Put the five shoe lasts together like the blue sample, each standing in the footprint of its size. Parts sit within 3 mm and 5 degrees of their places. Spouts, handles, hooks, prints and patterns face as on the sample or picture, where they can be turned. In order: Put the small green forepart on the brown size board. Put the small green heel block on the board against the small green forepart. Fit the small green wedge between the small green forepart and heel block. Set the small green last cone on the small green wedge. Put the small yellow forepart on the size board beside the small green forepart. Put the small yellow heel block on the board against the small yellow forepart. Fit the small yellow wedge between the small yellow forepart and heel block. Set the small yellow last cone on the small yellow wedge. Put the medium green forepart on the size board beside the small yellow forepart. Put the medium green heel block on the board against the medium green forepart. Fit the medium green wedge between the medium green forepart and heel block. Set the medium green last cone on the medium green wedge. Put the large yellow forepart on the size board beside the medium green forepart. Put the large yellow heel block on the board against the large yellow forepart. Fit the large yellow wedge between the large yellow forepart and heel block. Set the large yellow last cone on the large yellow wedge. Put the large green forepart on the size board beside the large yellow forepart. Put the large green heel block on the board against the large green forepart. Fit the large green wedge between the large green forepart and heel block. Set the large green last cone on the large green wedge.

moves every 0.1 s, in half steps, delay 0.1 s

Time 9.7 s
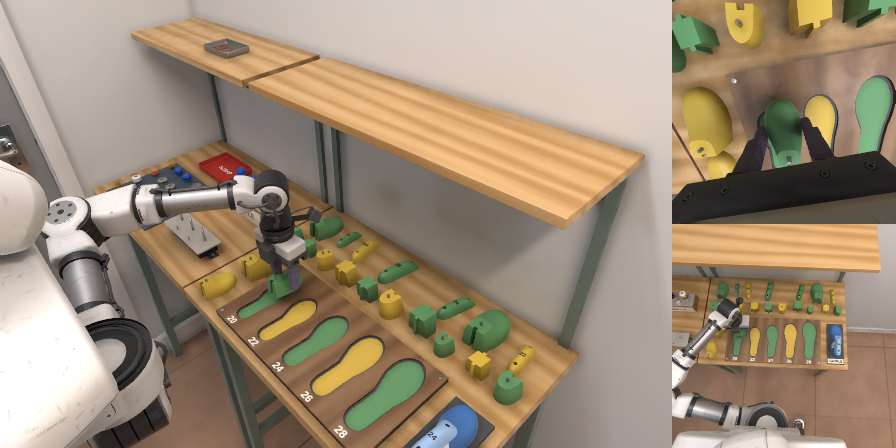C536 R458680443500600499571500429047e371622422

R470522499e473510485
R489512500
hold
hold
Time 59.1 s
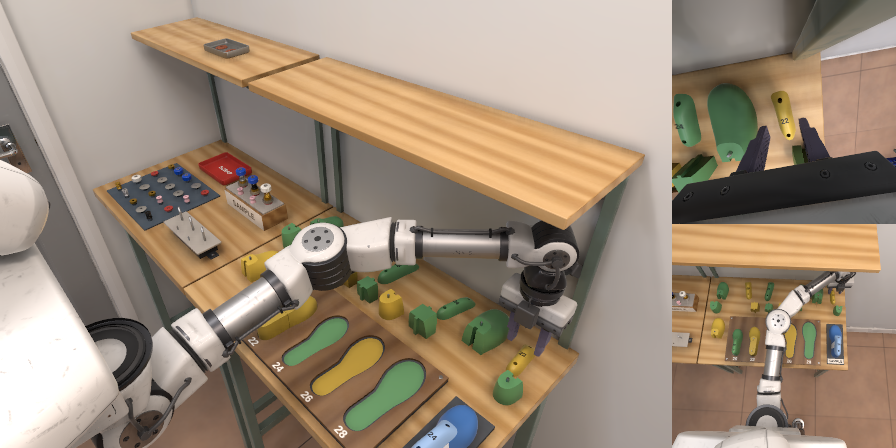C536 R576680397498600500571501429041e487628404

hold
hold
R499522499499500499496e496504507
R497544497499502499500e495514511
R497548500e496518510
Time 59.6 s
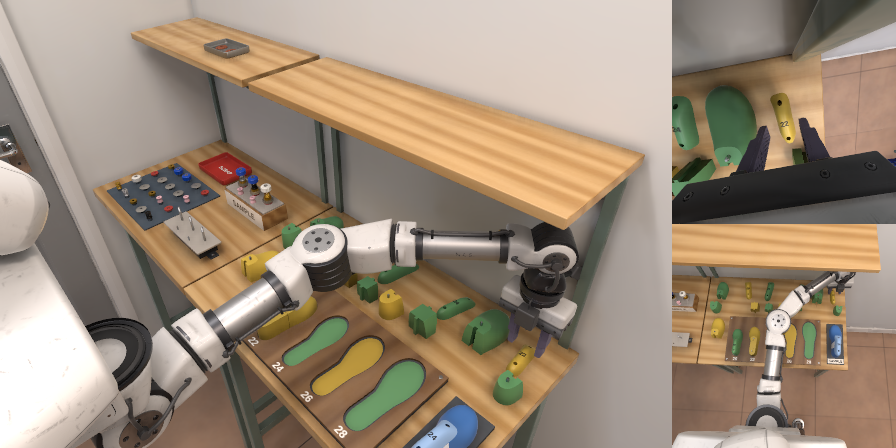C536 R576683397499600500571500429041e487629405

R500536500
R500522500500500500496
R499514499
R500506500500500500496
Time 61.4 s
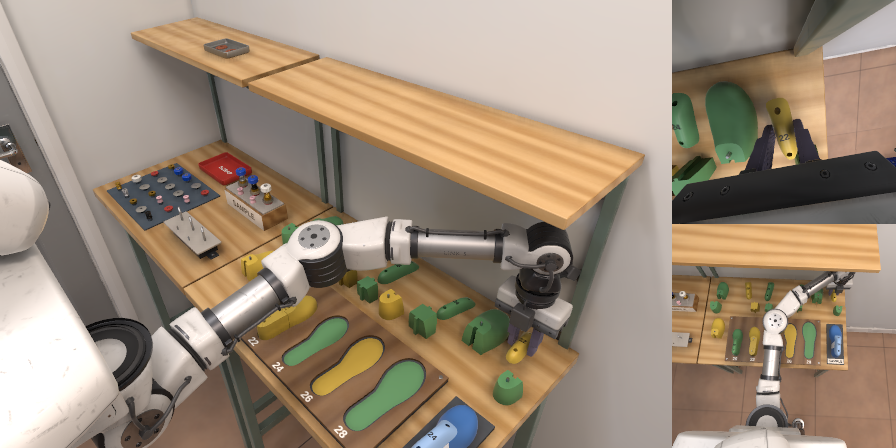C536 R572677397500600500570500428027e483626408

R403452520499502501500
R383462527499504501500e395468574
R375472527499504501500e385472570
R372480527499504501500e382478562
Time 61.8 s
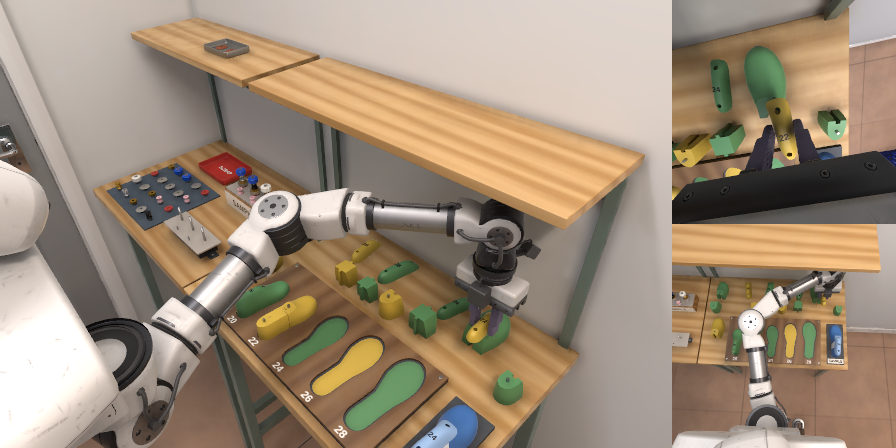C536 R550669402500600500568500427027e463619422

R370488525499504501500e379484553
R370494528e379490545
R369498527500504503500e376496537
R372504527e376502528
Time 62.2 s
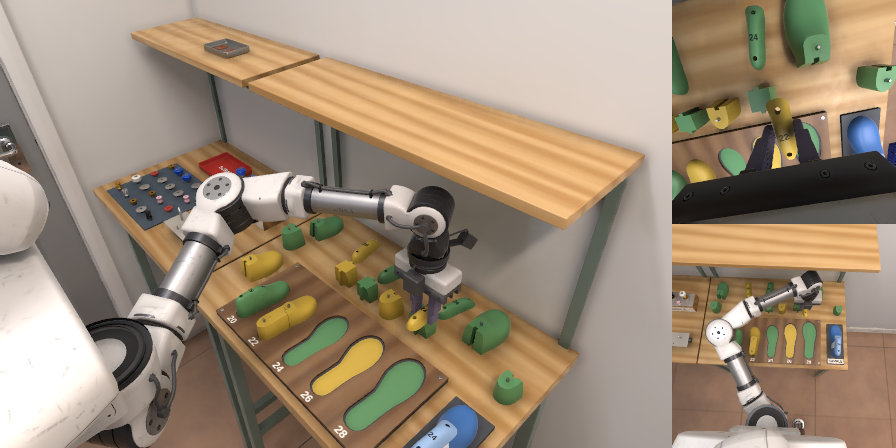C536 R524667407500600500566500425027e438616432

R372508527499504501500e372508521
R372508527499504501500e369510513
R369510527e367514503
R372512527499504501500e365518493
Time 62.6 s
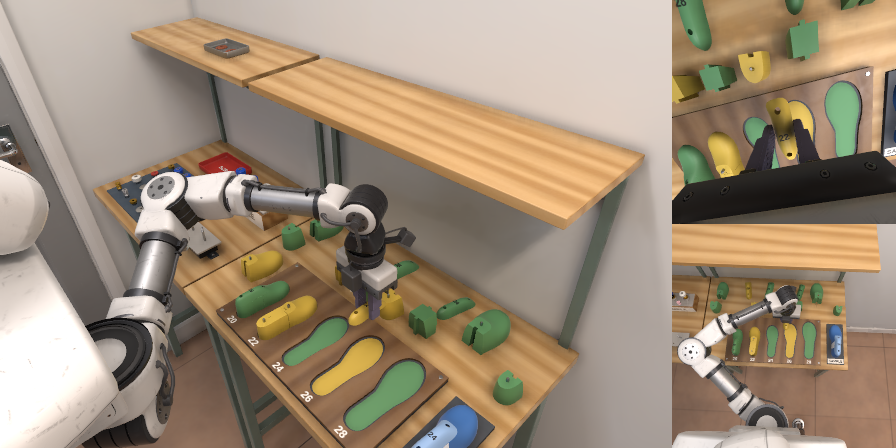C536 R498669412500600500564500423027e411618435

R372514527
R372514527500504500500
R375514527501504501500
R389514524e387528459
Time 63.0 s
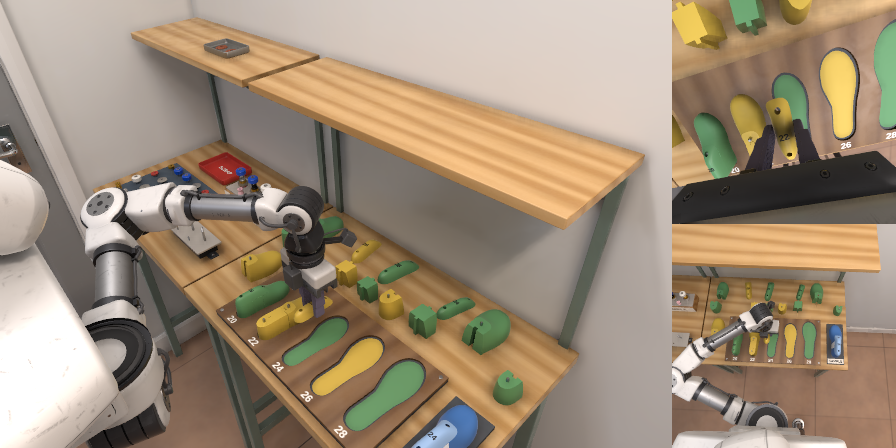C536 R472672417500600500562500422027e384624430

R410514519499502501500e410520458
R444512513e441518472
R470510508
R489506503
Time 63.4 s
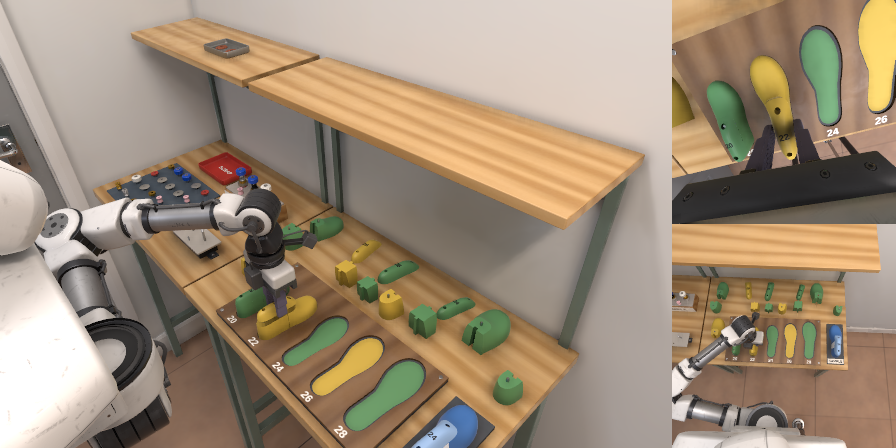C536 R459674420500600499561500421027e370628424

hold
R500500500
hold
R501500501500500500490
R501504501
R501508501503500500500
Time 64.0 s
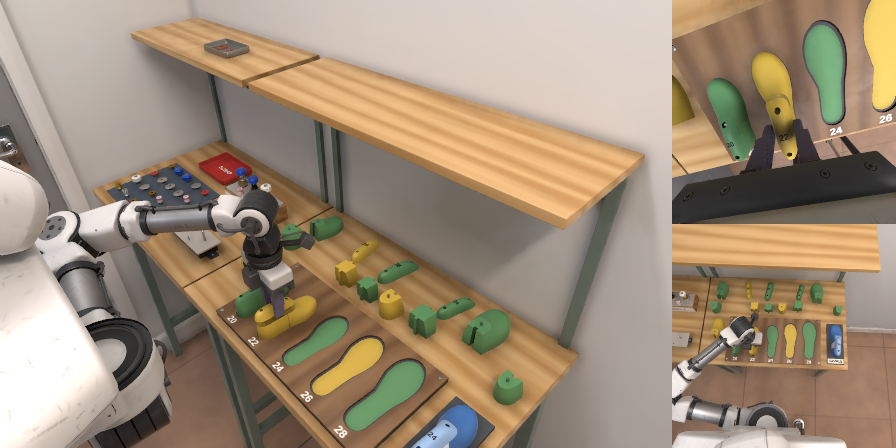C536 R458674420499600499561500421027e370628424

R501510501
R501510501
R503510500
R501510501
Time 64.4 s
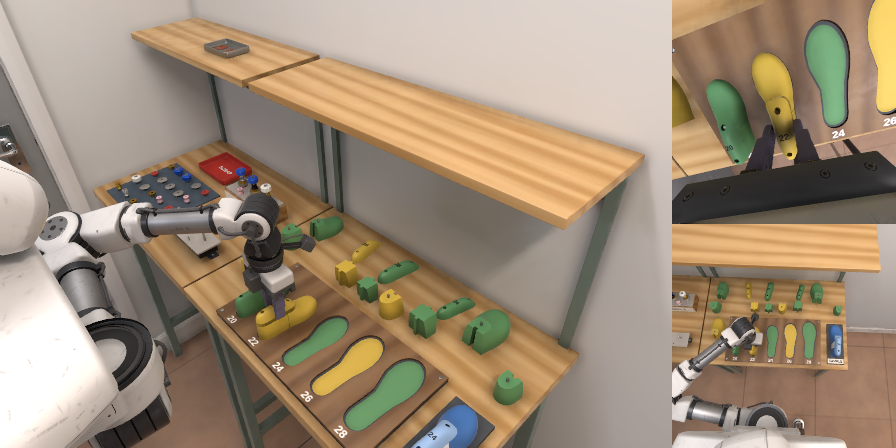C536 R459676420499600500561501421026e370629424

R501516501
R501522501
R501524501500500500500
R501528501
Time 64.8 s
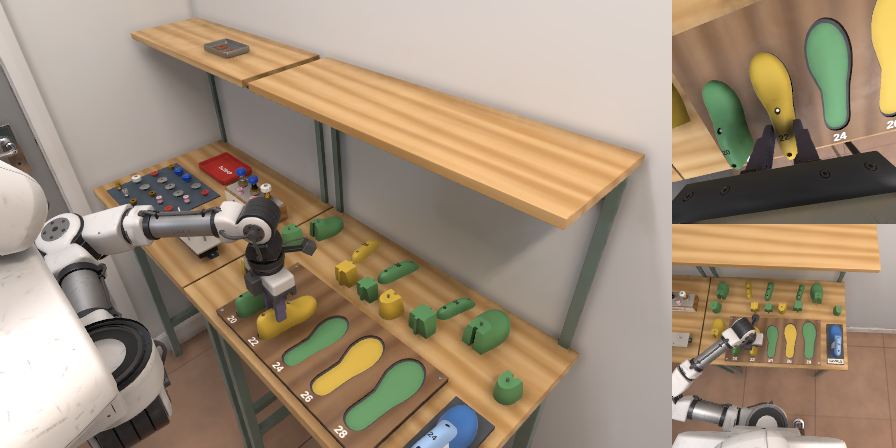C536 R459678420499600500561501421026e370630424

R501530501
hold
R500522500
R499514499
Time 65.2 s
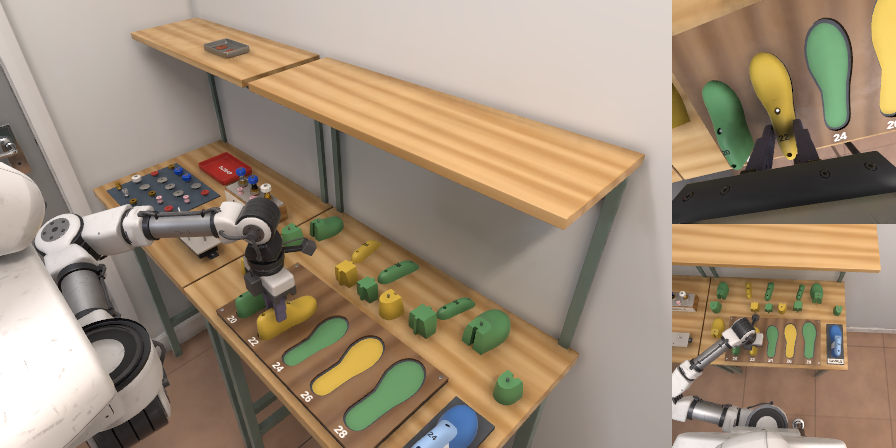C536 R459678420499600500561501421026e370630424

R499508499
R499504499500500500511
R499502499
R499500499
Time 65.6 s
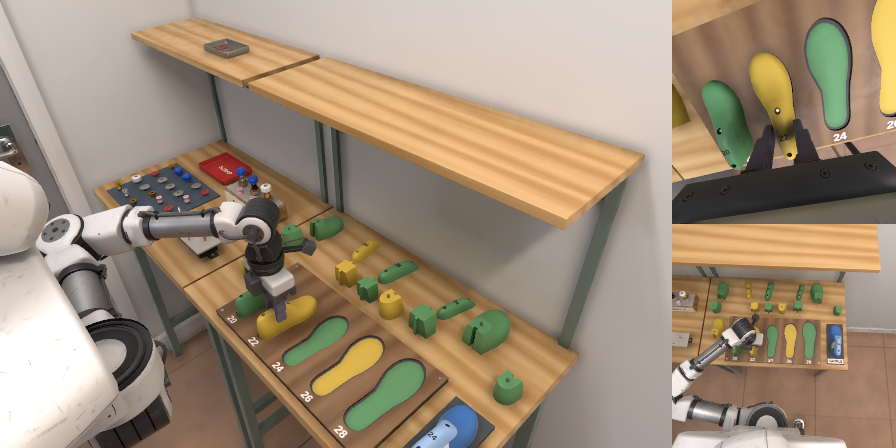C536 R459678420500600500561501421026e370630424

hold
hold
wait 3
R500486500e500486497
R500472503500500500534
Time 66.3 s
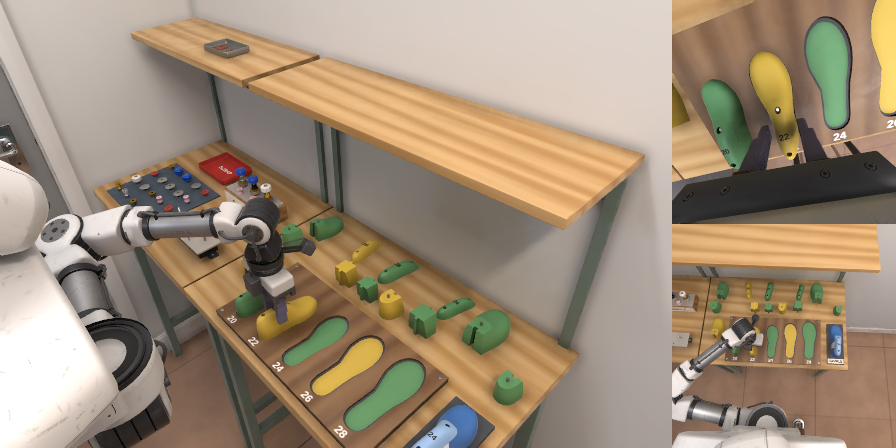C536 R459678420499600500561501421037e370629424

R502464507
R505468515
R514474541
R520480569499498501500
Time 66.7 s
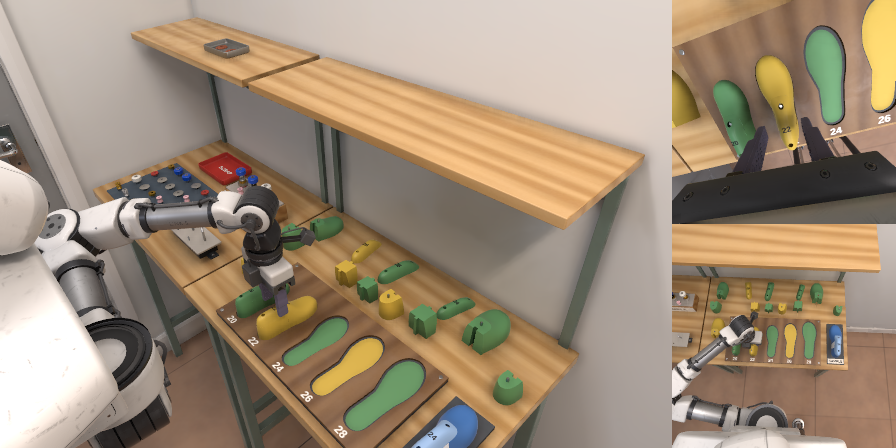C536 R459672421499600500561501421054e371627424

R529488597e534494519
R534494615500496500500e543496522
R537498627e550502526
R538502628501496499500e557504527
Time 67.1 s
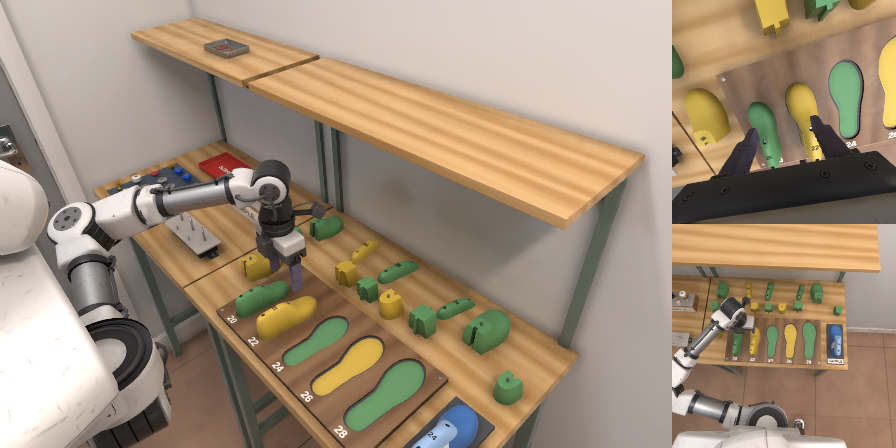C536 R465669442499600499563500422071e380626429

R538506628e563504527
R538510628503498500500e567506525
R537512629503498500500e576508525
R537514629501496499500e583510524
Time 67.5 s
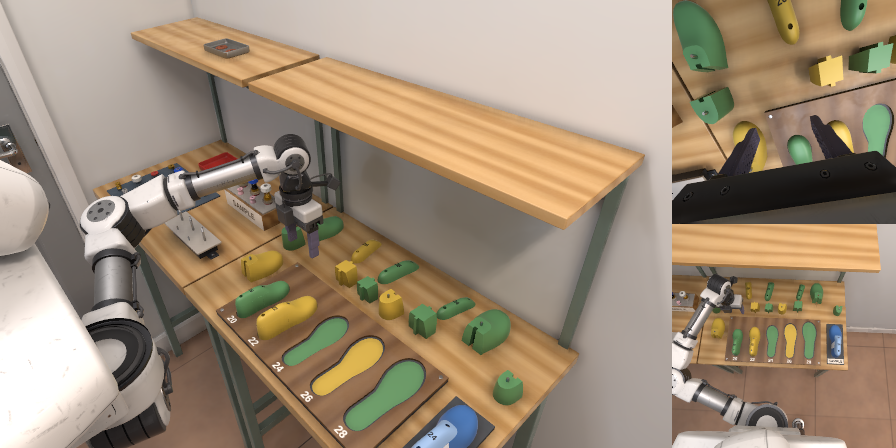C536 R473670468499600499564500423071e394627434

R538516628501496499500e595508522
R537518624503496500500
R533522610
R526524591503498500500
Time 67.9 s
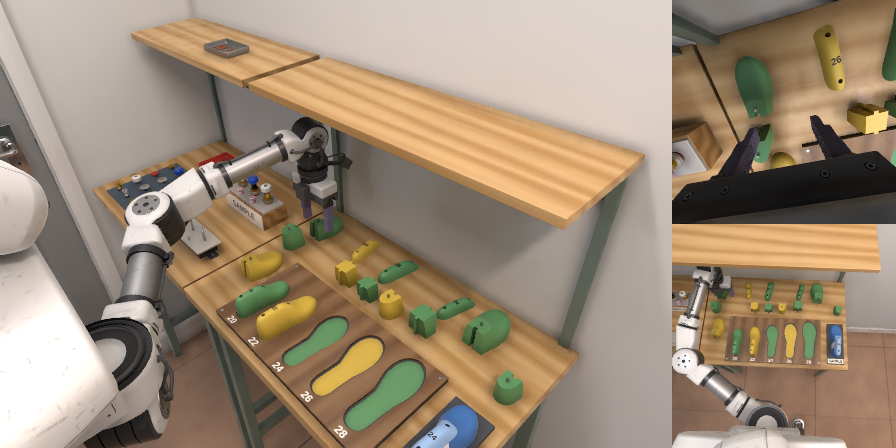C536 R479673491500600498566499425071e409629437

R517522558
R509518531
hold
R502504504
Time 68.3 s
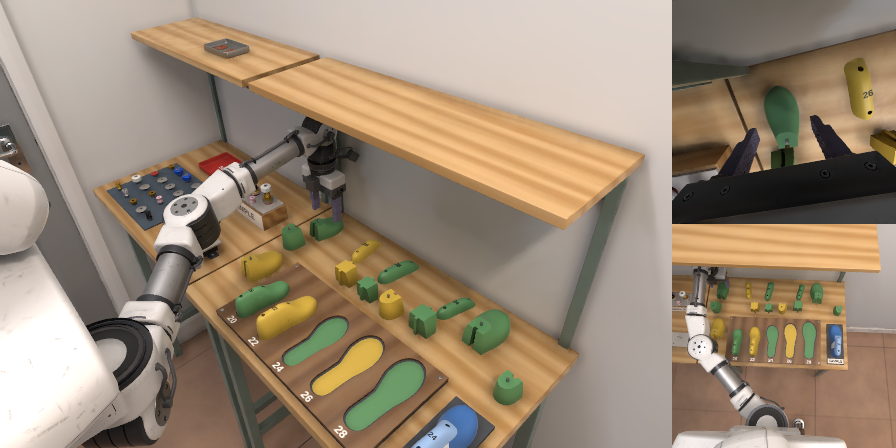C536 R483677504500600499567500425071e423631438

hold
hold
R500512500500500500493
R500524500
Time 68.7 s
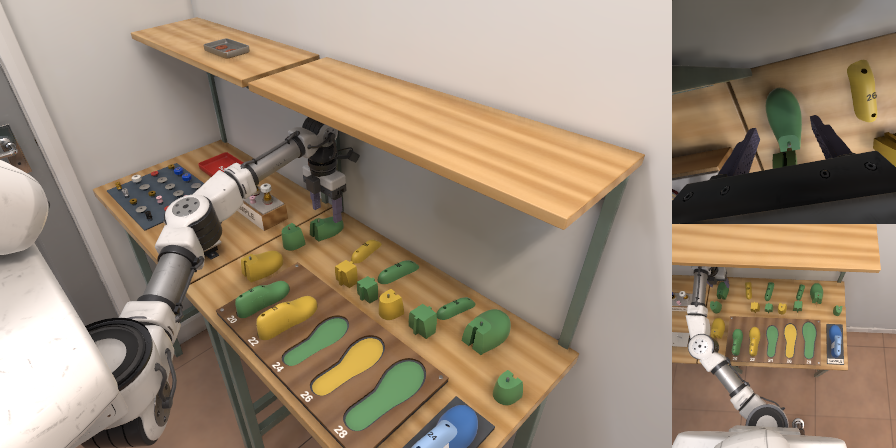C536 R483678504500600500567500425071e424632438

R500536500500498500500
R501538501
R501536501e494510500
R500532500500500500493e496510502
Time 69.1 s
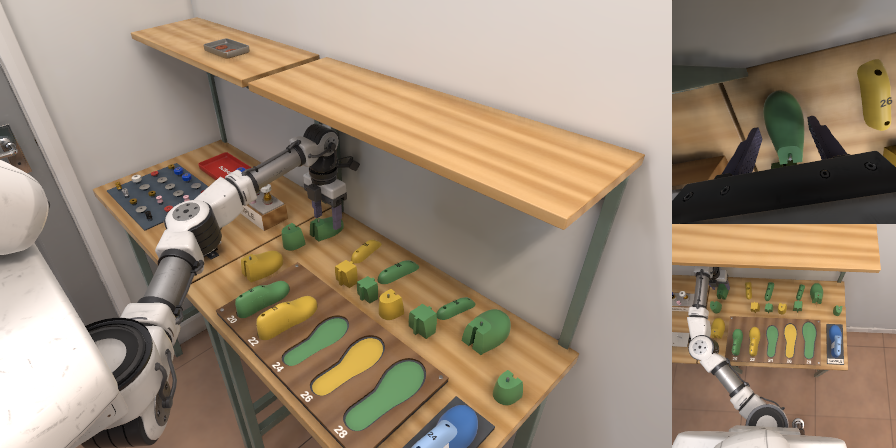C536 R483685504500600500567500426064e423635438

R500522500
R500514500500498500493
hold
hold
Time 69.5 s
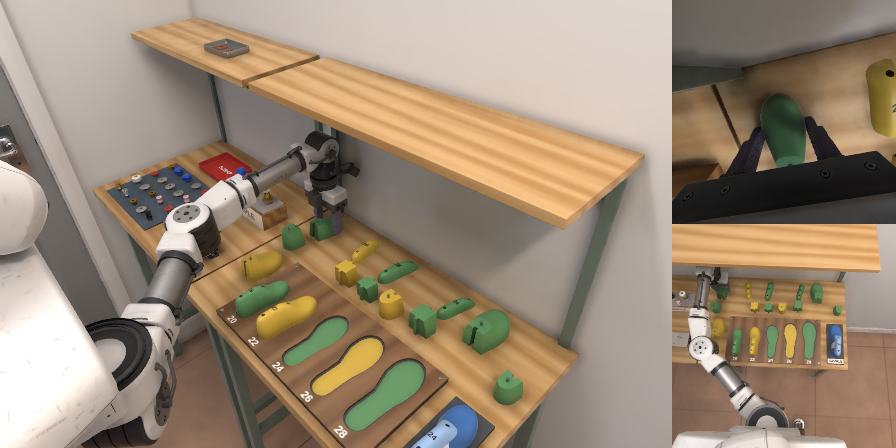C536 R483688504500600500568500426057e422637438

R500506500500500500500
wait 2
R500504500
R500496500
R500482500
R500456494
R500432483
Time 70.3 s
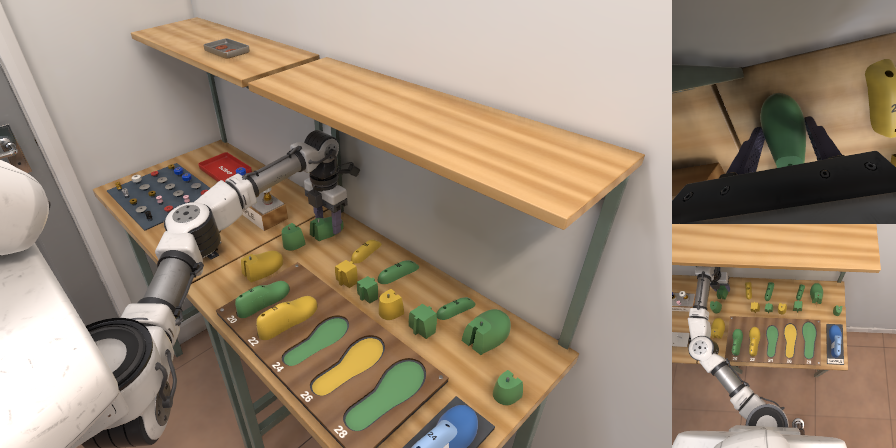C536 R483686504500600500568500426057e422635438

R500422456e469460495
R501424426e448458494
R502442397499498501500e433466492
R504460377e432476490
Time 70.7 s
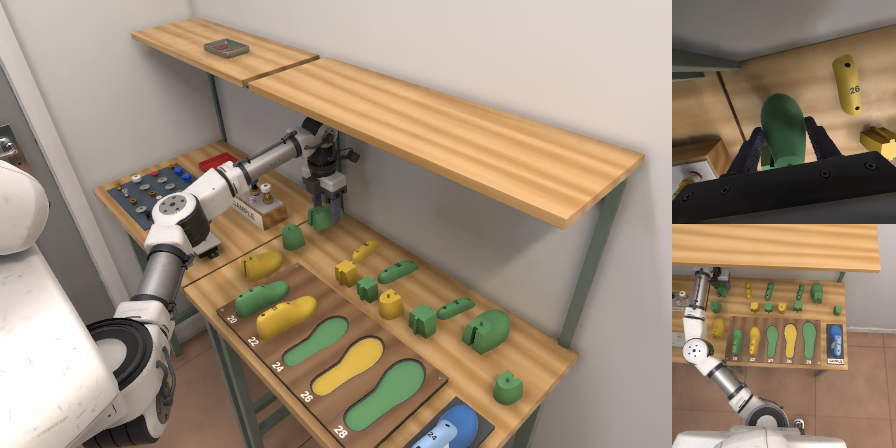C536 R483671494500600501568501427057e413627437

R503478367497498500500e435486490
R503488364497498500500e443490490
R503496364e453494491
R504500363497498500500e462494491
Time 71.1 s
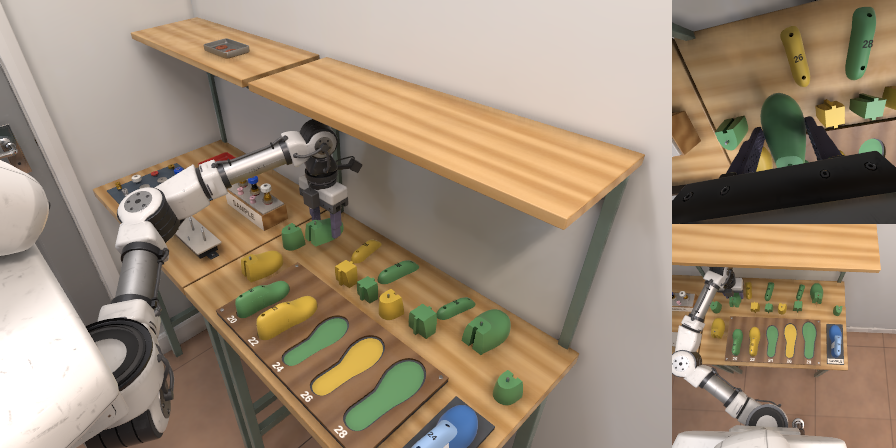C536 R484667467499600500569501428057e401625435

R503504361e472494492
R504506363500496500500
R504520363
R501536368e499508501
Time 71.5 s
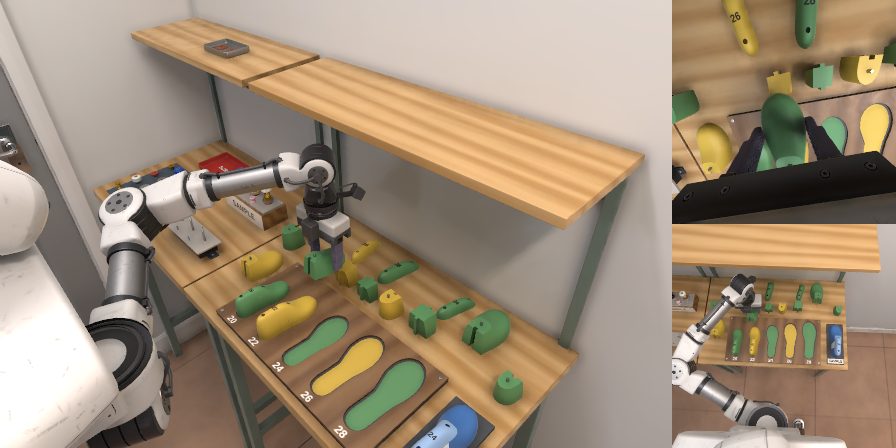C536 R485667443499600501570501429057e397624434

R502558383497498500500e504514504
R502568405e510520507
R502558438e511518505
R502538466
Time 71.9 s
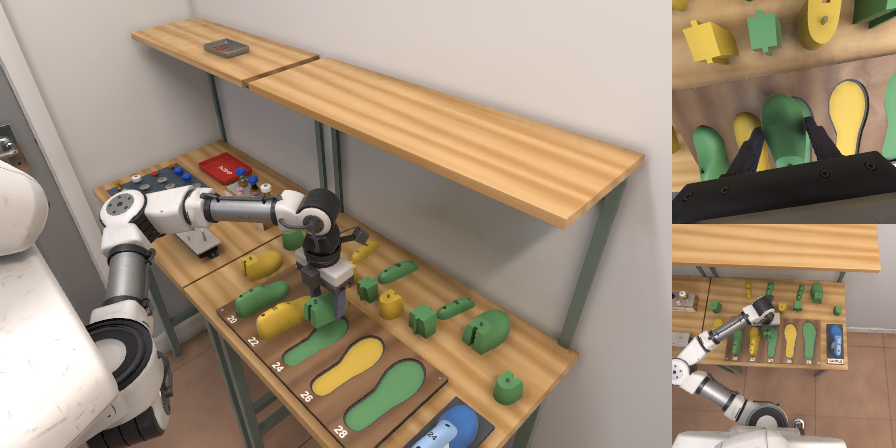C536 R485678420499600501571501430057e397626435

R500516486
R501504496
hold
hold
R500504500500498500500
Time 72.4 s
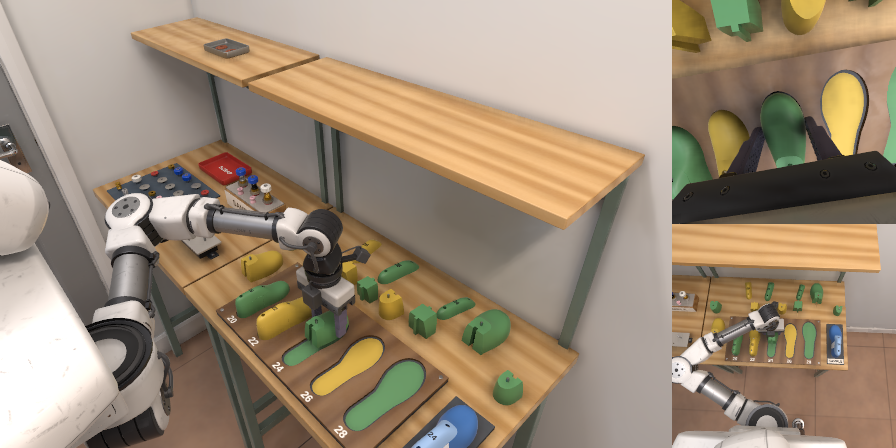C536 R485683415499600500571501430057e398628435

R499508501
R499512501497498500500
R500512500497500500511
R500512500500500500500
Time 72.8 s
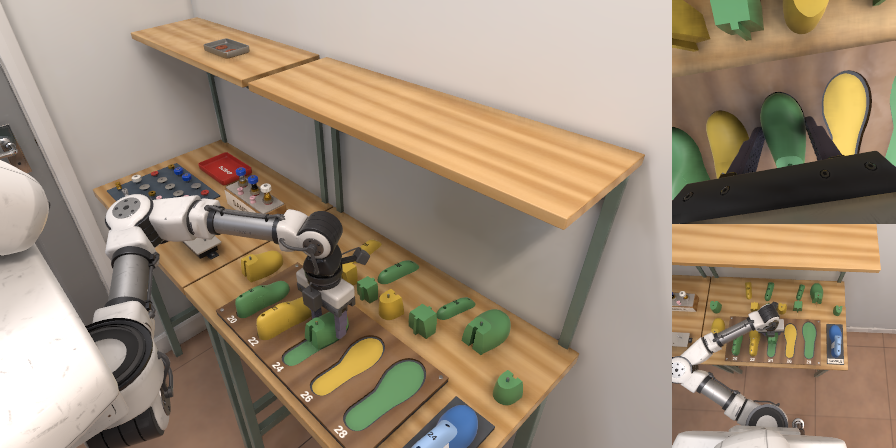C536 R485684416499600499572500431057e398629435

R500510500
hold
hold
hold
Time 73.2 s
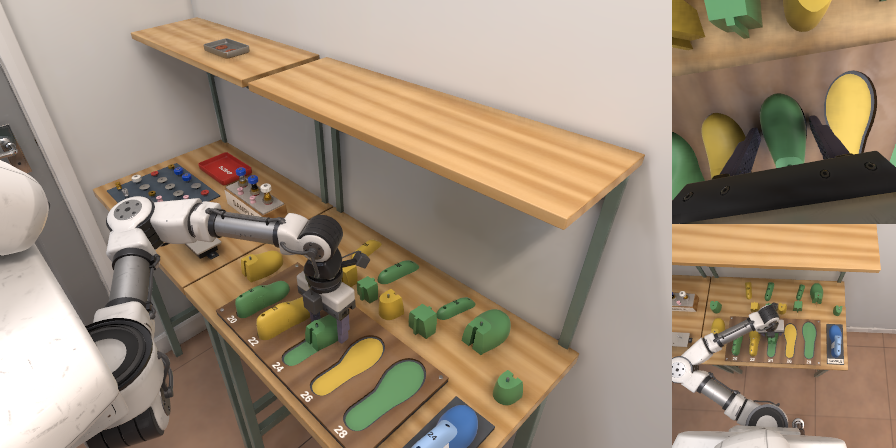C536 R485686416499600500572500431068e398630435

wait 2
R500484500
R500468500
R501454499
R504450498500500500493
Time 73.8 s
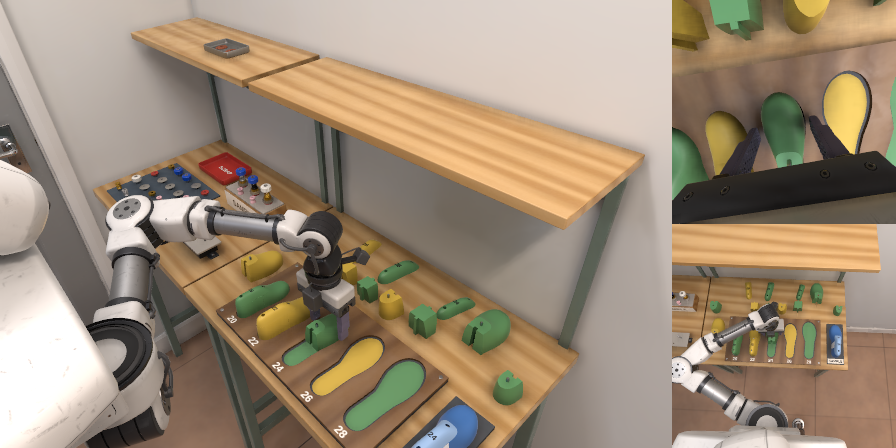C536 R485682416499600500572500431068e398628435

R518452493e521470498
R535460484500502500500e538468501
R563472472500506500500
R584480461500508500493
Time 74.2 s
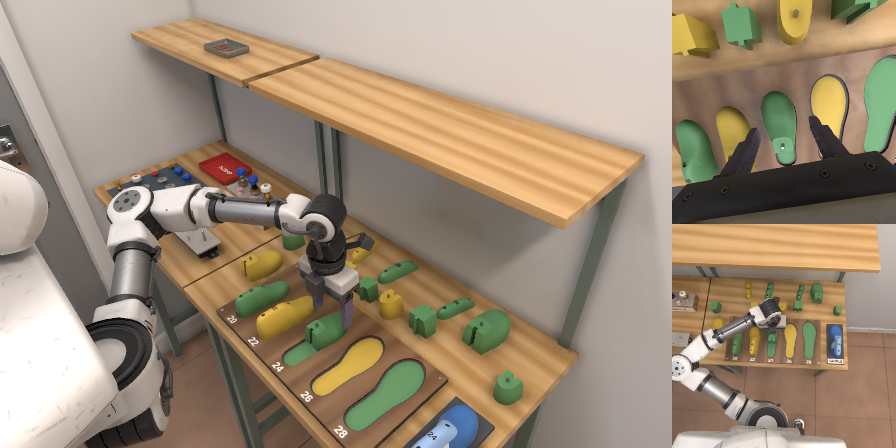C536 R490673413499600500571500430061e406622435

R601488453500510500500
R609492450500510500500e622486495
R611498448500510500500e621488486
R611502448500510500500e620494479
